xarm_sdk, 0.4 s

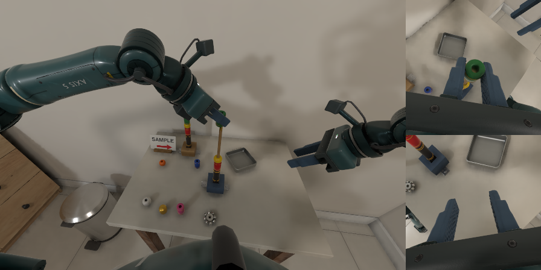R 417 -211 197, 34 48 -81, 82 -57 0, 43. L 426 3 303, 35 -61 -71, -87 -50 0, 22. Base. Camera 113 10 511, 76 9 -65, 12 -99 0
right.set_servo_cartesian([417.1, -210.7, 197.4, 179.7, -36.1, 55.2])
right.set_gripper_position(334)
left.set_servo_cartesian([426.0, 3.2, 303.3, -179.9, -44.9, -60.4])
left.set_gripper_position(166)
base.move(0.0, 0.0, 0.0)

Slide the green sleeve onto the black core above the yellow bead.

right.set_servo_cartesian([417.1, -210.8, 197.3, 179.7, -36.1, 55.2])
left.set_servo_cartesian([427.2, -0.6, 291.7, -179.9, -45.0, -60.4])
left.set_gripper_position(3)
base.move(-0.1, -0.1, 0.0)
